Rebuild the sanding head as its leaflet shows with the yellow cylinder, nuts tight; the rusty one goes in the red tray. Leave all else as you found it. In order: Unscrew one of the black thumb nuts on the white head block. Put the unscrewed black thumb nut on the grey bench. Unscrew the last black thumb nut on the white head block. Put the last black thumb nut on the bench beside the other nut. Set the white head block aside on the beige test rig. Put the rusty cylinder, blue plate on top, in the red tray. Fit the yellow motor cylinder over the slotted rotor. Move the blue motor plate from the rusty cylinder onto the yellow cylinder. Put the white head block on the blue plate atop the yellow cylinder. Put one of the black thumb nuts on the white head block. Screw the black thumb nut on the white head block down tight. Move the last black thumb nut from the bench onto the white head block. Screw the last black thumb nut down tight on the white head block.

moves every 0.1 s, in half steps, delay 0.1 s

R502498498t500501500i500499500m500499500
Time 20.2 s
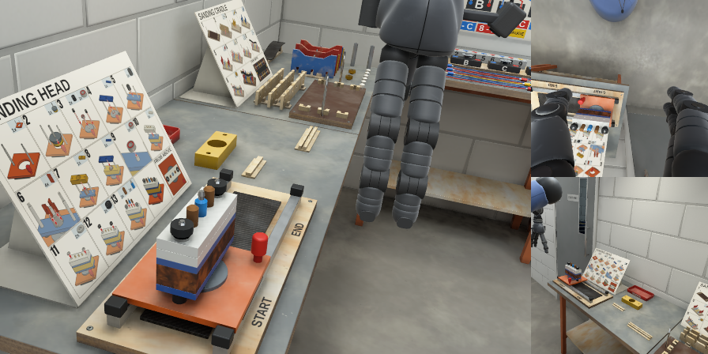C526 R532553367500600500480500402152t500408677i515590678m485590678e592457457

R505500497500496500500t500509500i500491500m500491500
R511506496500490500500t500512500i500488500m500488500e504492499
R521514494500480500500t500511499i500489499m500489499e513472495
R533524491500466500500t500508499i500490499m500490499e523454491
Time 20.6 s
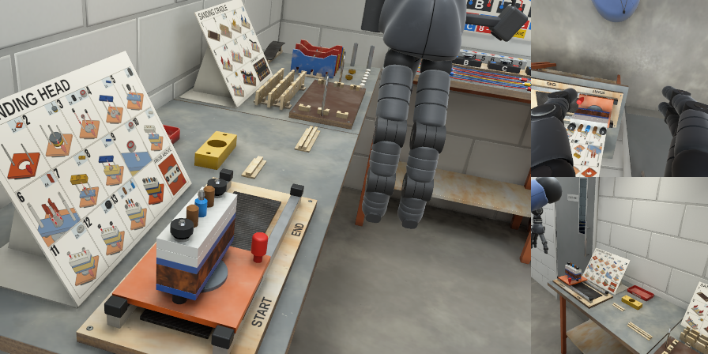C526 R534555366500600500488500401135t500420677i515578678m485578678e593454456

R543532491500454500500t500506500i500489500m500489500e530442488
R549540492500446500500t500506500i500488500m500488500e525454491
R551540491498444500500t500506500i500488500m500488500e512480499
R545538491498450500500t500507500i500488500m500488500e502500508
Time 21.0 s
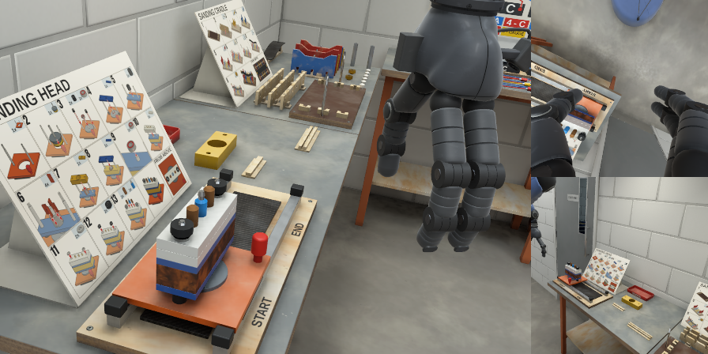C526 R544564365500600501524501403113t500428677i515564678m485564678e598444454

R534528495498462500500t500508500i500488500m500488500e499506506
R522518495500476500500t500509500i500488500m500488500
R513506495500488498500t500509500i500488500m500488500
R507500494t500509500i500488500m500488500
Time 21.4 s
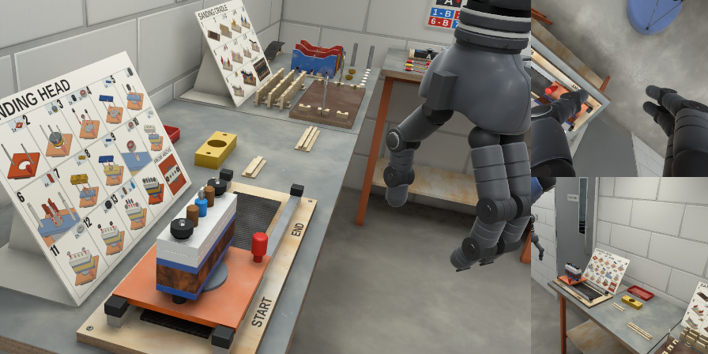C526 R548568364500600500543500410088t500438677i515549678m485549678e598445455

R503498495500498500500t500509500i500488500m500488500
Rt500510500i500488500m500488500
Rt500510500i500488500m500488500
Rt500512500i500489500m500489500
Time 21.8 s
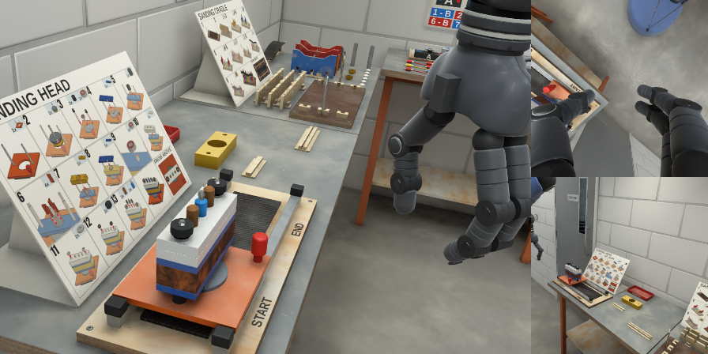C526 R549568364500600500544500410062t500450677i515535678m485535678e598445455

Rt500512500i500495500m500495500
Rt500512500i500496500m500496500
Rt500512500
Rt500504499i500496499m500496499 B504499500
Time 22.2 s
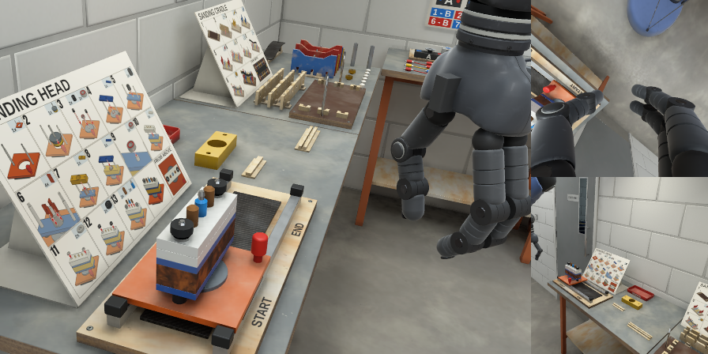C526 R549568364500600500544500410040t500465677i515528678m485528678e598445455

Rt500513496i500487497m500487497 B511499500
Rt500503500i500499500m500499500 B518498500
Rt500512497i500493498m500493498 B524497500
Rt500498502i500506502m500506502 B531495500
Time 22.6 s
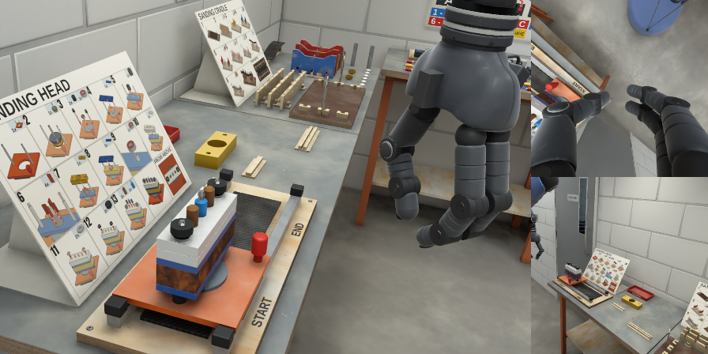C526 R542568366500600500544500410026t500474675i515522677m485522677e591445457

B536495500
B541494500
B545494500
Ri500501500m500501500 B549493500
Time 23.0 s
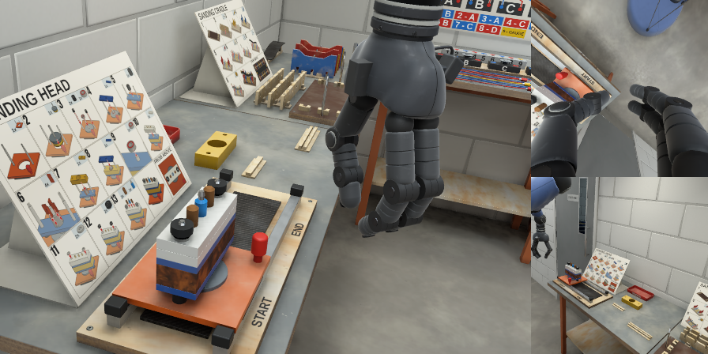C526 R526568372500600500544500410032t500472677i515526678m485526678e576445462

R502498498 B551493500
B551493500
B550494500
B549494500
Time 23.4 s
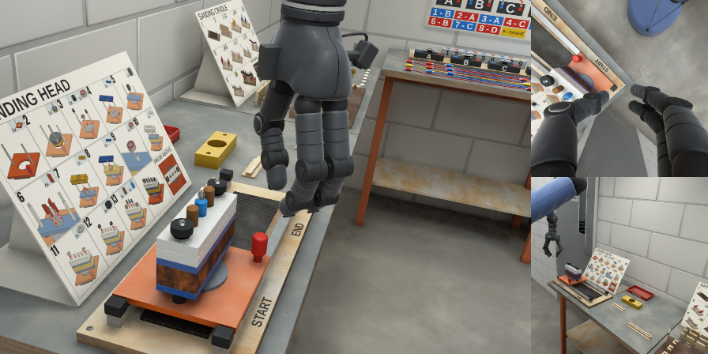C526 R506569379500600500544500410033t500472677i515527678m485527678e556445469

B547493500
B543494500
B539495500
B534495500
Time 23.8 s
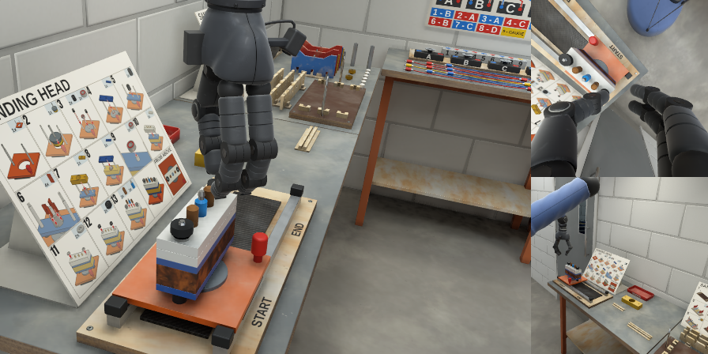C526 R488568385500600500544500410033t500472677i515527678m485527678e538445475

B528496500
B521497500
B514498500
hold
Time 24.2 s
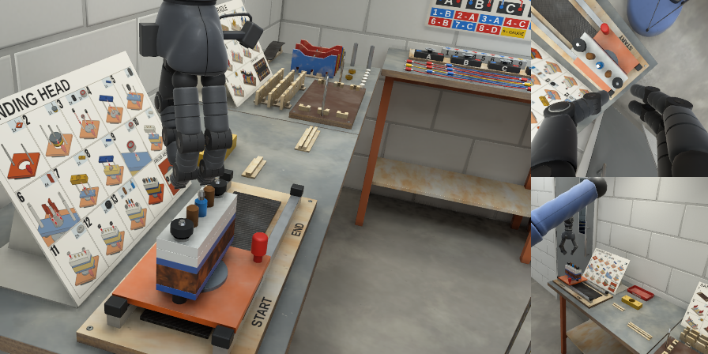C526 R479568388500600500544500410033t500472677i515527678m485527678e529444478

hold
hold
R500508500
R498522502
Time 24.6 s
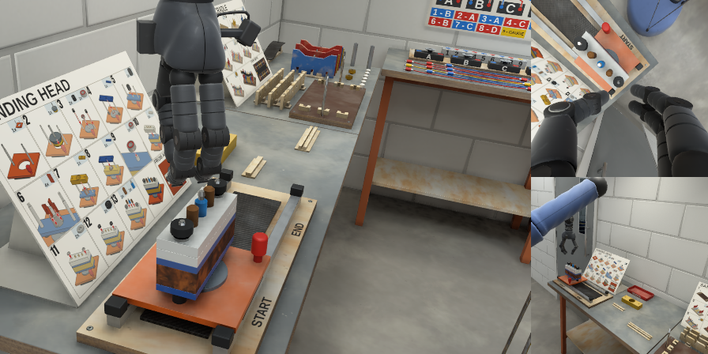C526 R480569388500600500544500410033t500472677i515527678m485527678e529445479

R497540505
R499548504
R501542504
R504526501
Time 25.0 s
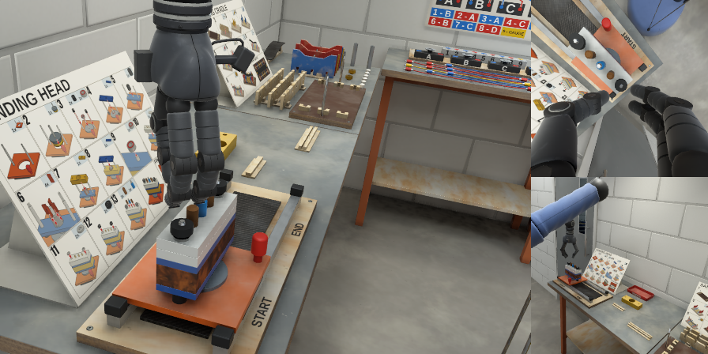C526 R479578389500600500544500410033t500472677i515527678m485527678e526451479

R504512499
hold
R502498498500502500500
hold
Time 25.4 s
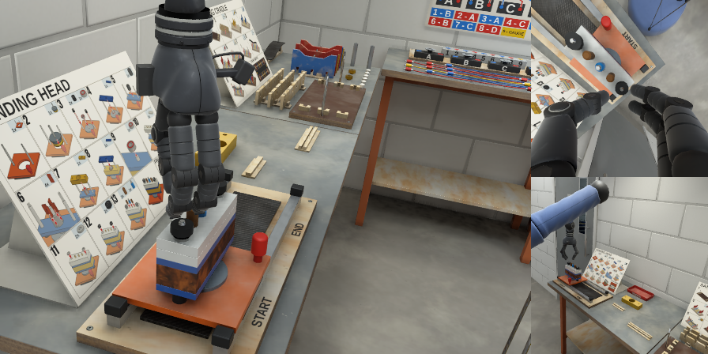C526 R479580389500600500544500410033t500472677i515527678m485527678e525452480

hold
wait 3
R503496495
hold
R501496496
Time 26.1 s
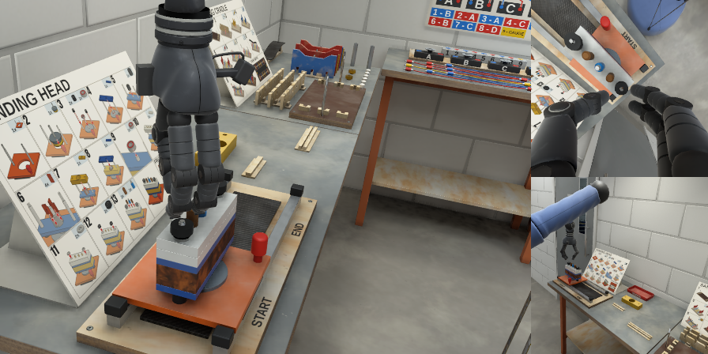C526 R479579389500600500543500410033t500472677i515527678m485527678e525452480

hold
hold
R505508497e498504498
R509520494
R509530494
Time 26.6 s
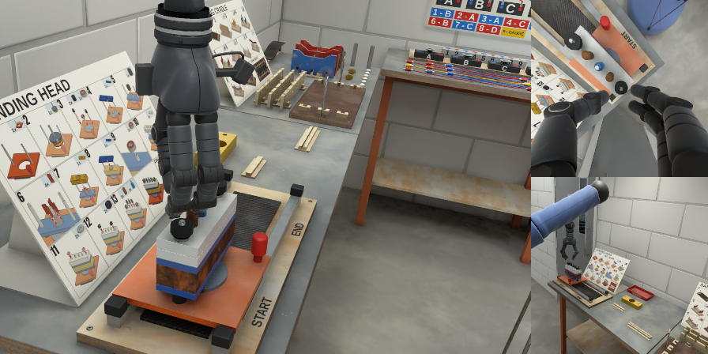C526 R480581389500600500543500410033t500472677i515527678m485527678e525452479

R505536495
R504532497
R504524497
hold
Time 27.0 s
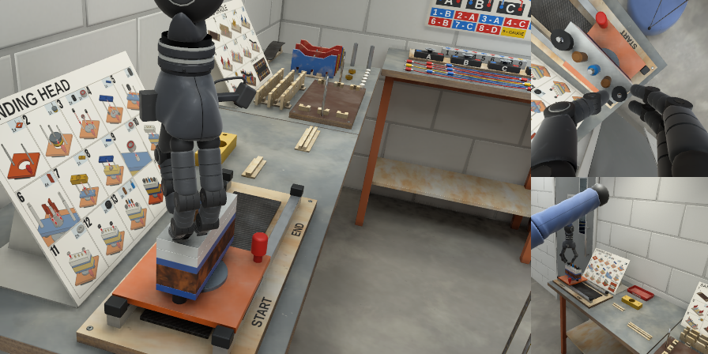C526 R480588389500600500543500410033t500472677i515527678m485527678e522457479

R502502498
hold
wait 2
Rt500508500i500494500m500494500
Rt500510500
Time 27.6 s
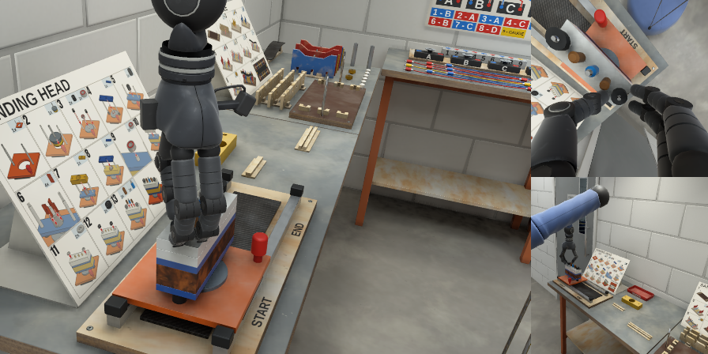C526 R480589389500600500543500410032t500472677i515527678m485527678e522457479

Rt500505500i500494500m500494500
Rt500499500i500494500m500494500
Rt500505498i500498499m500498499
Rt500514495i500493497m500492497
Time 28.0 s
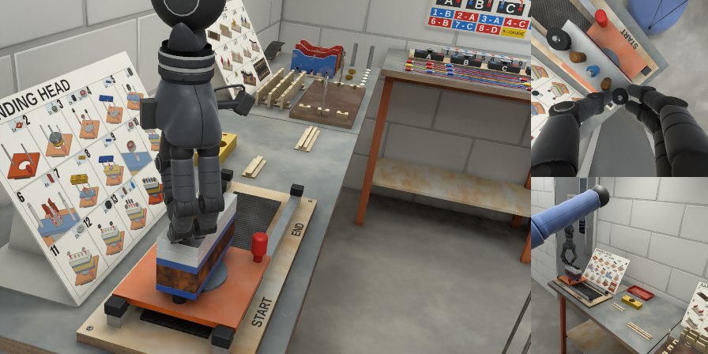C526 R480589389500600500543500410022t500475677i515519678m485520679e522457479

Rt500524490i500486494m500486494
Rt500529487i500482492m500482492
R503496495500478500500
R505496493500442500500m500481493e506480489
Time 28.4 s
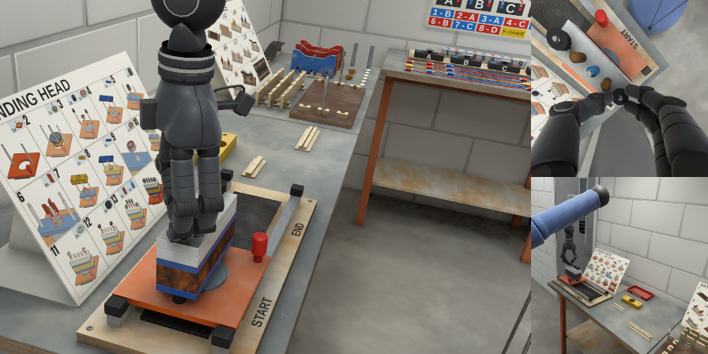C526 R480589389500600500544500410016t500479676i515517677m485518677e522457479

R505496493498414500500i500483493
R505496493498404500500e510470481
R505498495500402500500
R505496493500402500500
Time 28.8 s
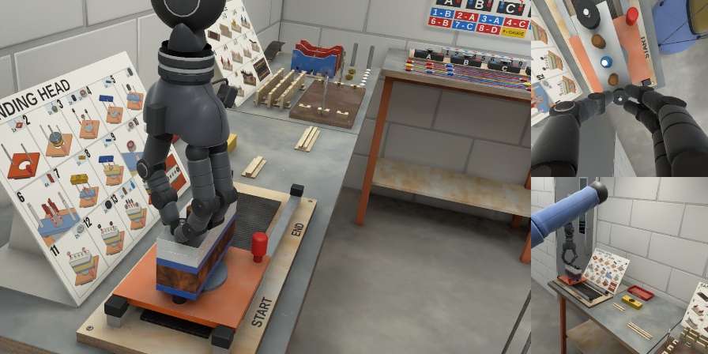C526 R480589389500600500587500451016t500479676i515517677m485518678e524450474

R505496493500422500500e509480484
R505498495498460500500
hold
hold
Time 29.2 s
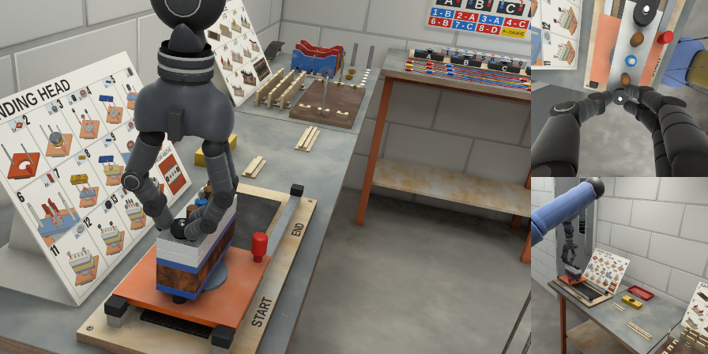C526 R480589389500600500600500492016t500479676i515517677m485518678e526447473

Rt500521491i500488495m500486494
Rt500507498i500496499m500495499
Rt500499500i500501500m500501500
Rt500498500i500502500m500502500
Rt500498500i500503500m500503500
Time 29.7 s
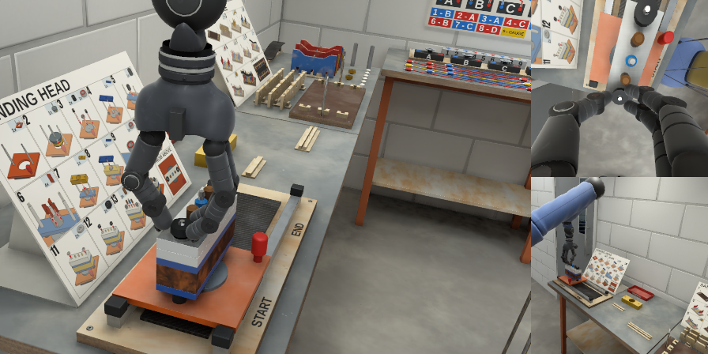C526 R480589389500600500600500492021t500476677i515518677m485519678e526447473

Rt500497499i500504500m500504500
Rt500495499i500507500m500507500
Rt500495499i500507501
Rt500498500
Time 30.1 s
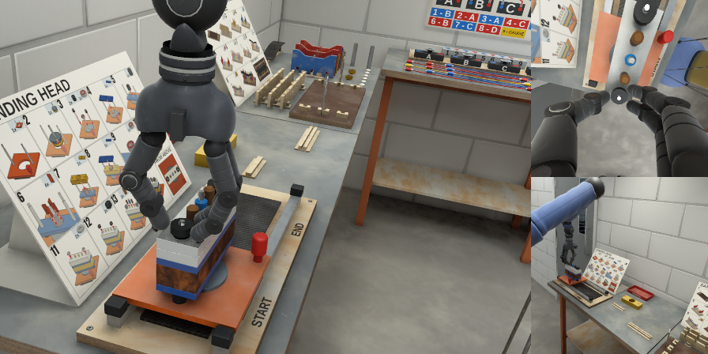C526 R480589388500600500600500492032t500471676i515525677m485525678e526447473

hold
R502498498500506500500
R505498503500536500500
R510498510502564500500e495518524
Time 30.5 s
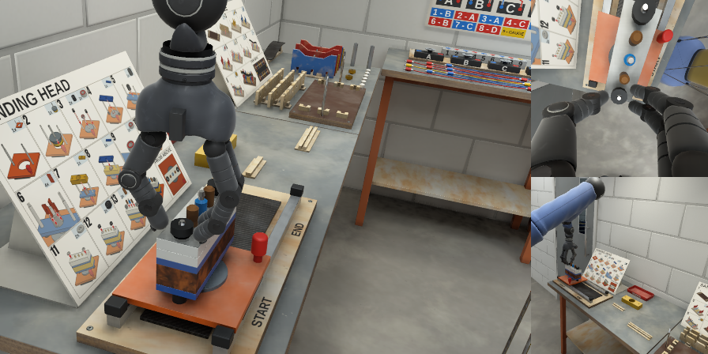C526 R481589389500600500598500482034t500470676i515527678m485527678e525448474

R517498521502550500500i500501500
R521496524500520500500
R524496505
R521496481
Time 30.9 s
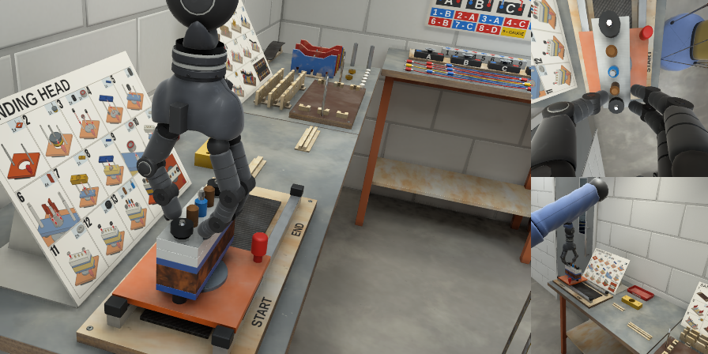C526 R484589393500600499592500461034t500470676i515527678m485527678e526449480

R506498472
R493498477t500501500
R489500476t500504500
R493500475t500506499
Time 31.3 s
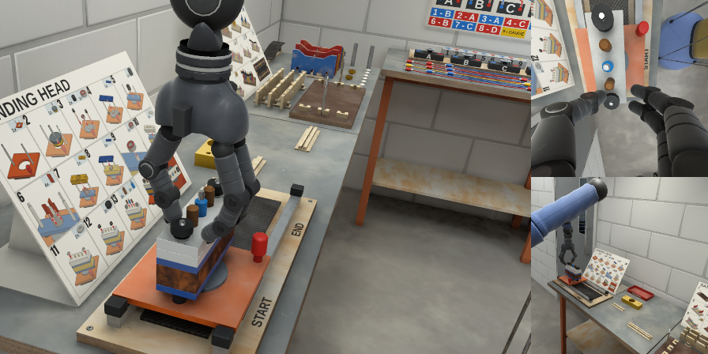C526 R484588389500600500592500460039t500466677i515528678m485527678e525450476

R499500474t500508499
R501500473
R506500472t500511498
R507500474t500512498
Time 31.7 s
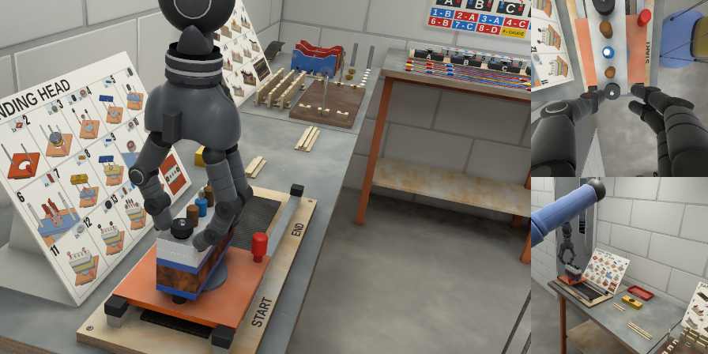C526 R482589384500600500592500461039t500466678i515528678m485527678e524450472

R492498481t500512497e494504481
R474498491t500511497
R463498500
R465500507t500497501
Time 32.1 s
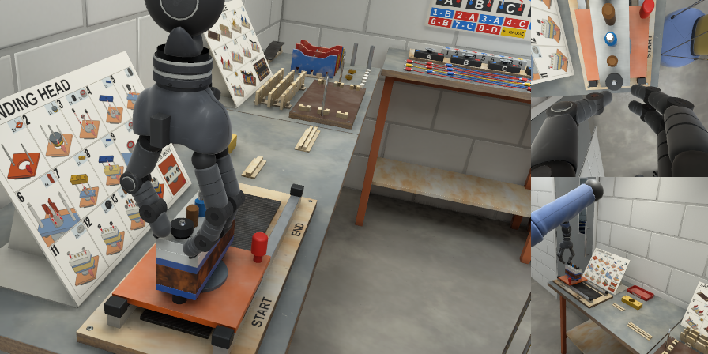C526 R478588382500600500592500461027t500478675i515528678m485527678e523451469

R482500514t500494501
R504498518t500494501
R512496520t500496501
R511498524i500497500
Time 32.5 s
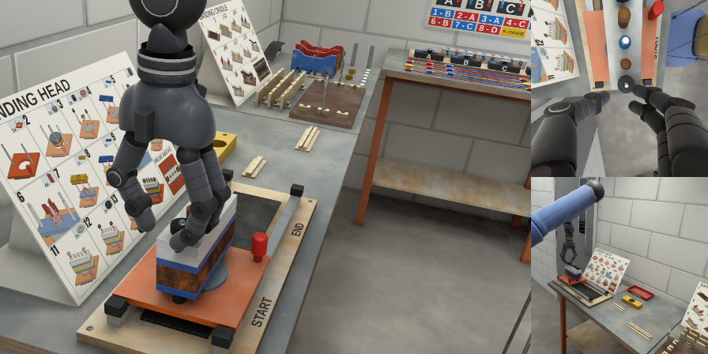C526 R477589385500600500592500461034t500472676i515531678m485527678e523451472

R509498525i500496499
R509498523i500495499
R512498520i500494499e507494515
R514498519
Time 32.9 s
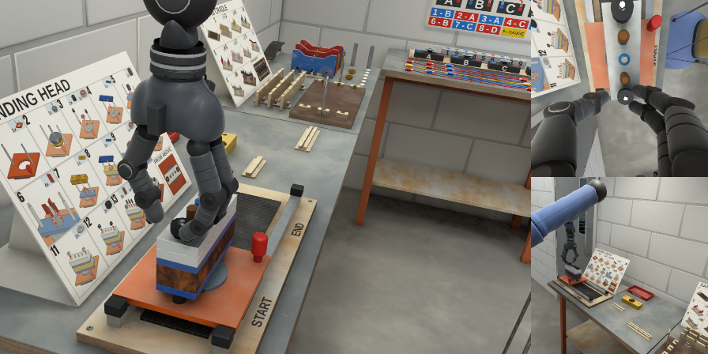C526 R478589390500600499592500461034t500471677i515527678m485528678e525450476

R513498522i500499500m500499500
R507498525i500501500
R501498526m500497500
R501498522m500495499
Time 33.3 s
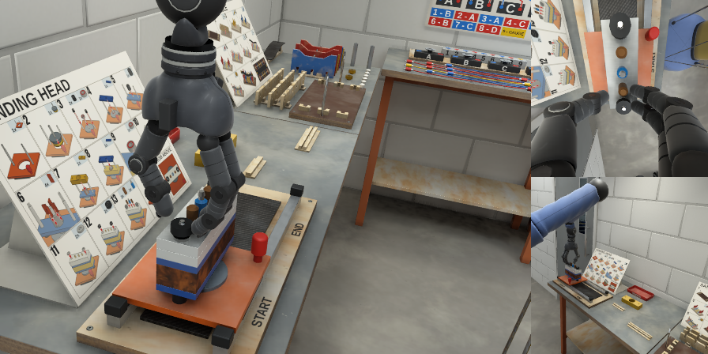C526 R480589396500600500592500461035t500471677i515527678m485531679e527450481

R515498501i500501500m500494499
R530496477m500493499
R533496462
R524496460m500500499
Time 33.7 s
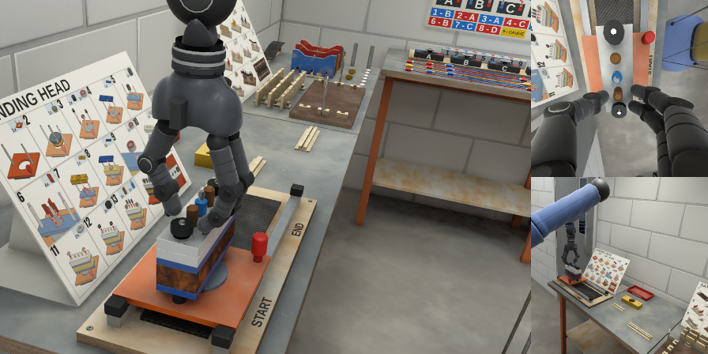C526 R484589393500600500592500461033t500471677i515527678m485525678e526449480

R508498468m500502500
R495498477e491502477
R491500477t500505499
R493500475t500507498
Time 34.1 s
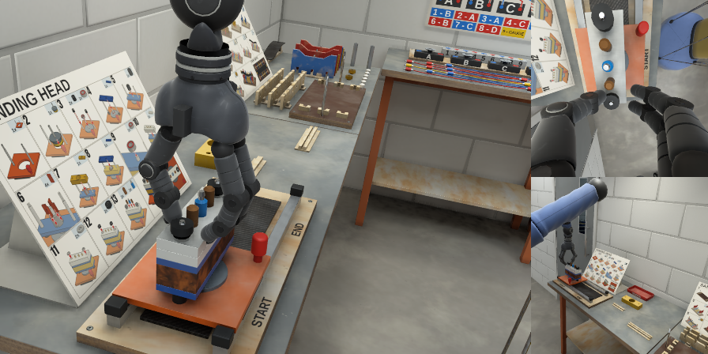C526 R484588389500600500592500460039t500466678i515527678m485527678e525449475

R497500474t500508498
R501500473t500509498
R507500474t500511498
R507498474t500511498
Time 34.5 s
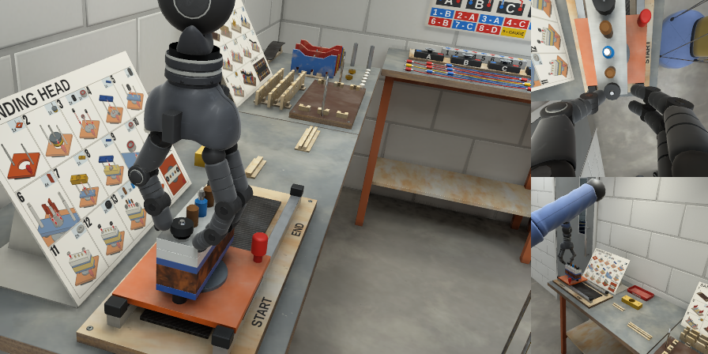C526 R482589384500600500592500461039t500466677i515527678m485527678e524450472

R492498481t500512497
R473498489t500511497
R463500500t500506498
R465500507t500497501e496506493
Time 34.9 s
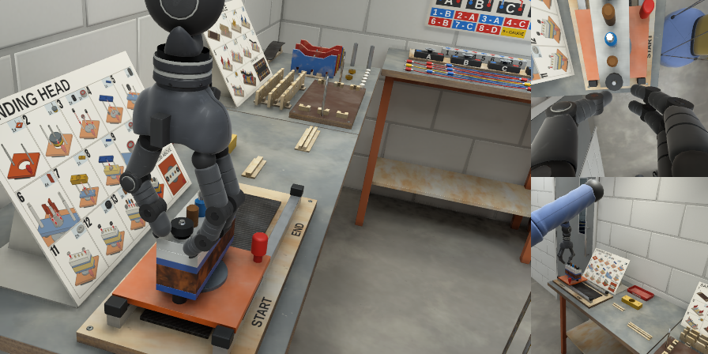C526 R478588382500600500592500461027t500478675i515527678m485527678e522451469

R482498514t500494502
R504496518t500494502
R512496520
R511498524
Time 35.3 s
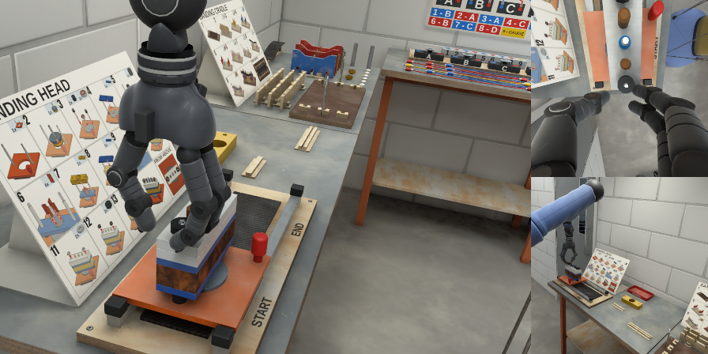C526 R477588385500600500592500461034t500472677i515531678m485527678e523451471

R509498525i500496499
R509498523i500495499
R512498520i500494499
R514498518
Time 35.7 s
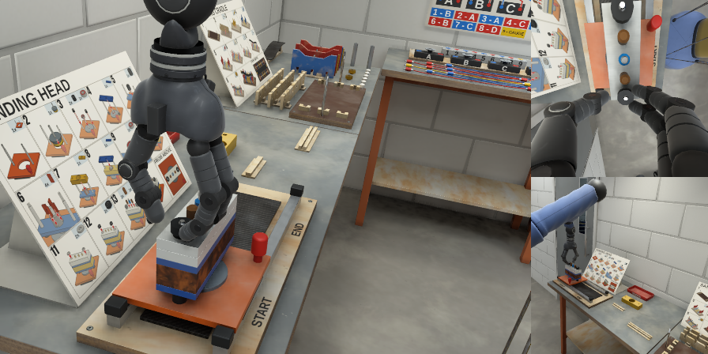C526 R478589391500600500592500461034t500472677i515527678m485529678e525450476

R512498520i500499500
R507498525i500501501
R504498528i500502500
R501498524m500495499
